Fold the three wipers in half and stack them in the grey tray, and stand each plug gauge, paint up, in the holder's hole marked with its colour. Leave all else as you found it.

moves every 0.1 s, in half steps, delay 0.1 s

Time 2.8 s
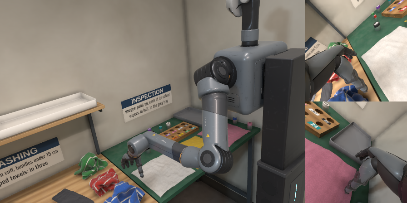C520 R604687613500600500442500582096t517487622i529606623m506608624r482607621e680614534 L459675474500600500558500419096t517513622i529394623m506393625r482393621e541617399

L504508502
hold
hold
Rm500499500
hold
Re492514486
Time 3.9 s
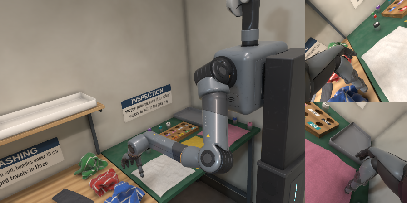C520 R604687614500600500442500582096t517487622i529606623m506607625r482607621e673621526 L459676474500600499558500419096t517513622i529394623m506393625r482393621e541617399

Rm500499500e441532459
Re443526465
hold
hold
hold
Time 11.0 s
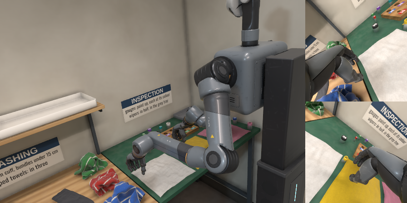C520 R520673527496600497438500579038t517520624i526574625m506574625r485574621e617614552 L464677475502600501562500422041t517483624i526426625m506426625r485425621e546618400

R461520435498500501500e449504456 L528516507502500499500i500499500
R463528435e456508448 L530518510502500496500m500499500
R471534442e464508449 L532520509m500499500
R477532452498498501500e470502460 L528520507
R482524463e474494475 L522516506502500499500
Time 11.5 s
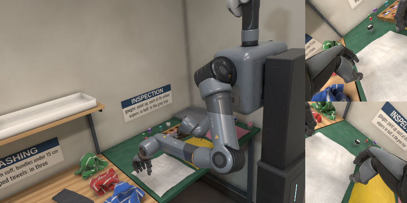C520 R510680509495600497438500578038t517520624i526574625m506574625r485574621e603616540 L472681477505600504563500422038t517480624i526426625m506426624r485426621e552619400

R489518476500500503500e478490487 L516510505
R493510488e486492495 L508504504
hold
L501500502
hold
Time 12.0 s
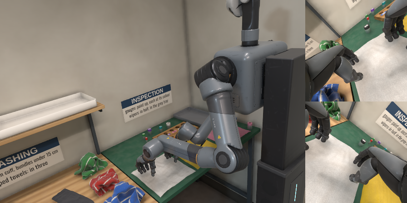C520 R507684504494600496438499578038t517520624i526574625m506574625r485574621e598614536 L476684478505600504563500422038t517480624i526426625m506426624r485426621e554619401

hold
R502504499 L500504500
R502510499 L500510500
R500518500 L500518500
R500526500499500498500 L500524500
R500528500 L500528500
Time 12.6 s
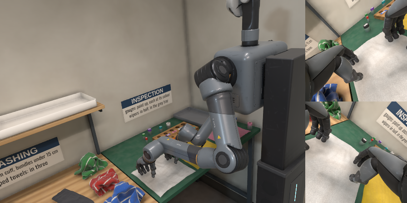C520 R507687504494600496438500578038t517520624i526574625m506574625r485574621e598615535 L476687478505600504562500422038t517480624i526426625m506426624r485426621e554619402

R502526499 L501526502
R502520499 L500520500
R500514500498498501500 L500514500
hold
R501502502500500500500
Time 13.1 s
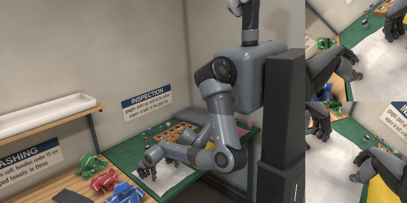C520 R507692503495600495437501578038t517520624i526574625m506574625r485574621e598616532 L476692478505600504562500422038t517480624i526426625m506426624r485426621e554620403

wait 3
R500502500 L500502500
R500504500 L500506500
R500504500 L501506502
R500506500 L501506502
R500506500 L502506499
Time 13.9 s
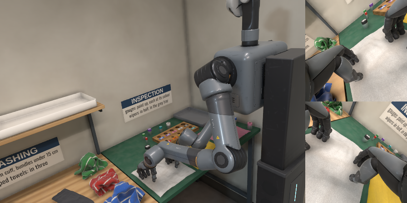C520 R507693503495600495437501578038t517520624i526574625m506574625r485574621e598616532 L476693479505600504562500422038t517480624i526426625m506426624r485426621e554621404

R499506498 L502508499
Rm500501501
hold
R500506500 L500508500500498497500
hold
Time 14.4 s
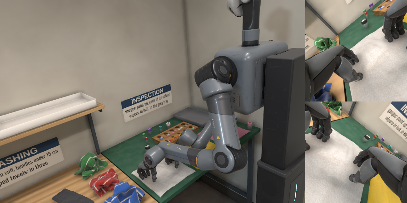C520 R507693503494600496437500578038t517520624i526574625m506573624r485574621e598616531 L476693479505600504562500422038t517481624i526426625m506426624r485426621e554621404

Rm500502501 L502508499m500500501
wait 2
Rt500504500i500498500m500500501r500495500 Lt500498500i500501500r500504500
Rt501513498i499494499m500498500r501494500 Lt501489498i500506499m500502500r501506500
Rt502521495i499489498m500495499 Lt502480496i499511498m500505499
Rt502520495i499489498m500493499r500496500 L502506499t502475493i499513497m500507498
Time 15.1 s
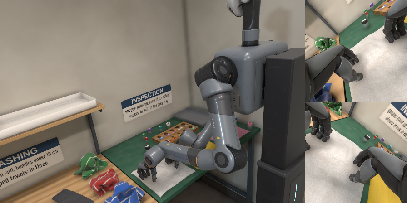C520 R507693503494600496437500578033t517523624i526572624m506573624r485570621e598616532 L476693479505600505563500422036t517480624i526428625m506426624r485429621e554621404

R500506497t501517494i499489497m500491498r500497500 Lt502474491i499515496m500510498r500503500
Rt500508497i500494498m500492499r500497500 L502506496t501485494i499510497m500510498r500504500
Rt498488504i500505502m500502501 L502506496t498517506i501493503m500498502r500501500
Rt499493504i500503502m500502501r500498499 Lt498518507i501492503m500496502r500502500
Rt499487505i500504503m500499502r500499499 Lt499509504i500497501m500498501r500502499
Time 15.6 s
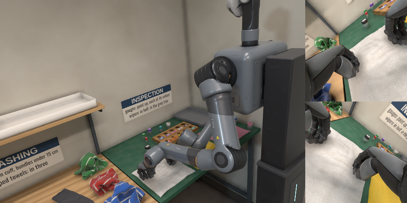C520 R507694504494600496437500578004t518543618i525560622m506566623r486568622e598616531 L475694479505600505563501422000t518455618i525441622m506436623r486432621e554621404

Ri500501501 Lt500505502i500499501m500499502r500503500
R502506499 L502508499t500500501m500498501r501506500
Rm500497501r500498500 Lt501493499i500503500m500500501
Rm500497500 Lt501486496i499508498m500503500r500504500
R500508497t500499500m500496500 L502508499t501489497i499506498m500503500r500503500
